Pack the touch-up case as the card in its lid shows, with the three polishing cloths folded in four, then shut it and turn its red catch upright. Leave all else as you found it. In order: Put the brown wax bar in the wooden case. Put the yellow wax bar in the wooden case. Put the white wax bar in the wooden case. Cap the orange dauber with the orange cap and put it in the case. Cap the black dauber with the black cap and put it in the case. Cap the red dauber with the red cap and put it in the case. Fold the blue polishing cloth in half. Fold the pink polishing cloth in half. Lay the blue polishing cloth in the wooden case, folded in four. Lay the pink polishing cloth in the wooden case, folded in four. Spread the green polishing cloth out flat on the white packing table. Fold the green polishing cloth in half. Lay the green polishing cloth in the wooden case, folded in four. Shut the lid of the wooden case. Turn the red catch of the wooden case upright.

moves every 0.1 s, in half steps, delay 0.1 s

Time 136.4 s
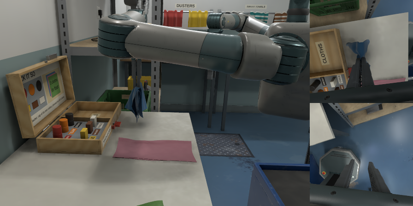C518 R572570567500600500547500588040e626504632 L482569510500600500600500496003e478512425

L465492516
hold
hold
L500496498502498500500
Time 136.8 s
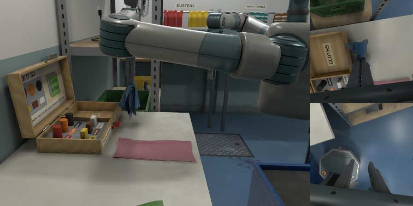C518 R572570567500600500547500588040e626504632 L477568513500600500600500496003e478511428

L500498498
hold
hold
hold
hold
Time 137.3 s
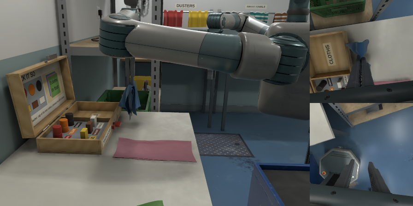C518 R572570567500600500547500588040e626504632 L477568513500600500600500497003e478512428

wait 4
L490506498
L478514500e500504502
L465522500
L457524501
L454526498
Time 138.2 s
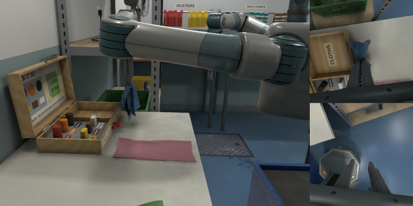C518 R572570567500600500547500588040e626504632 L474569513500600500600500497003e478512428

L451524500
L449520500
L449516500
L447514499
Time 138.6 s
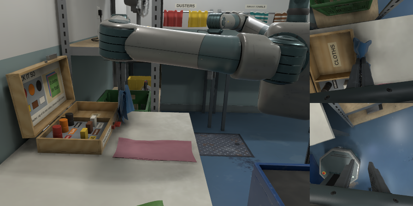C518 R572570567500600500547500588040e626504632 L467573513500600500600500497003e478514429

L447512499500500502500
L447512501499500504500
L447514501
L449516502501500504500
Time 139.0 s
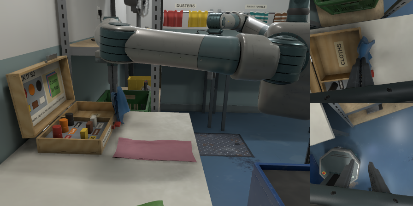C518 R572570567500600500547500588040e626504632 L458576514500600500600500497003e478516431

L451516500501500504500
L454518498501500506500
L456518499
L456520499
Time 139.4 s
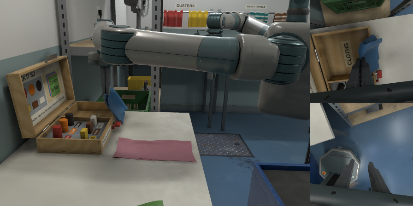C518 R572570567500600500547500588040e626504632 L450579514498600500600502497003e478518433

L455520501501500504500
L457522501501500504500
L460520499501500506500e501506520
L462522500
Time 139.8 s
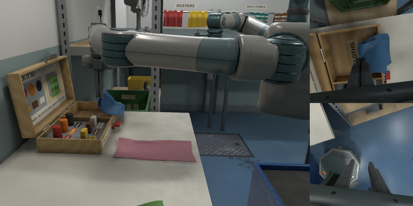C518 R572570567500600500547500588040e626504632 L443582514496600501600504497003e478520435

L462522500501500506500
L464522500
L464522498499500504500
L466524498499500504500
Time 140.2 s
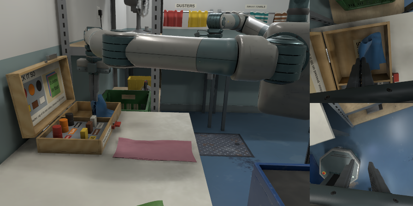C518 R572570567500600500547500588040e626504632 L437586514494600501600506497003e478521437

L468524499
L470524499
L472524499
L474524500502500502500
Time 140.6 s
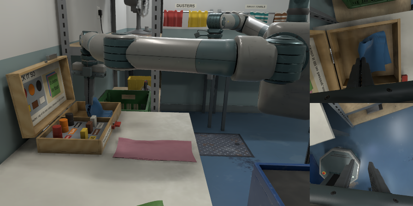C518 R572570567500600500547500588040e626504632 L431590515492600500600508497003e479523440

L474526500
L476526500
L478526498
L482526499
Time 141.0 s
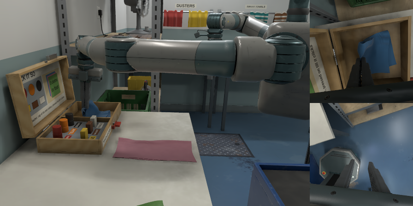C518 R572570567500600500547500588040e626504632 L428594515492600501600508497003e479525442

L484526497
L488526498
L490526498
L494518499
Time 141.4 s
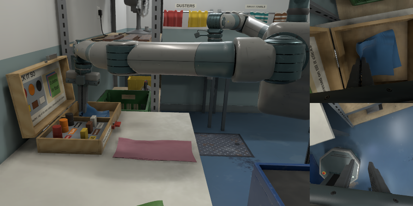C518 R572570567500600500547500588040e626504632 L425598515492600501600508497003e480528444

hold
L500502498
hold
hold
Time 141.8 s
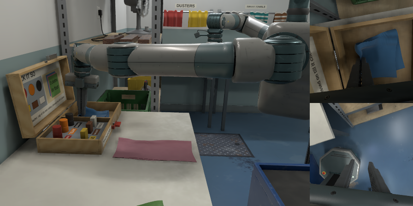C518 R572570567500600500547500588040e626504632 L424601515492600501600508497003e480529445

hold
L498498498500500500511
L496498497500500500525
L494496499
L494496499500500500512
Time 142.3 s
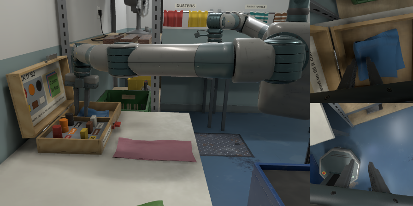C518 R572570567500600500547500588040e627504632 L423601515492600501600508497028e480529446

L494492499
L494488497
L498478498
L500470498
